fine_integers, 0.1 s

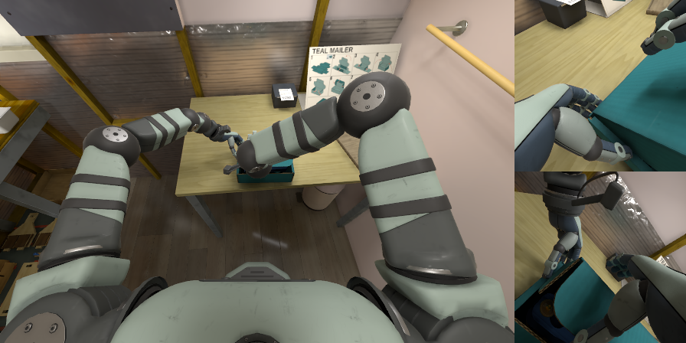R 522 19 998, 29 3 -96, 96 2 29, 81, tips 13 -26 94, 18 103 95, 3 104 96, -11 104 93. L 588 68 924, -46 -45 -76, -88 35 33, 64, tips 15 1 104, 17 -76 106, 3 -76 105, -11 -77 102. Base. Head 0 58. Camera 117 1 1522, 53 0 -85, 0 -100 0
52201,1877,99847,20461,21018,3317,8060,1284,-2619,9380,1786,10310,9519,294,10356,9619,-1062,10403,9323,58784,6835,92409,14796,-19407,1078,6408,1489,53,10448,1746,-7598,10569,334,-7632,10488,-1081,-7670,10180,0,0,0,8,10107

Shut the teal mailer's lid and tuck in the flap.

52881,1886,98512,20107,20802,4082,8060,1202,-2286,9530,1780,10294,9549,300,10335,9660,-1056,10405,9318,58681,6932,90904,14872,-19582,1209,4904,72,-2585,10212,1742,-7616,10567,334,-7637,10484,-1077,-7688,10180,5,-14,2,11,10105
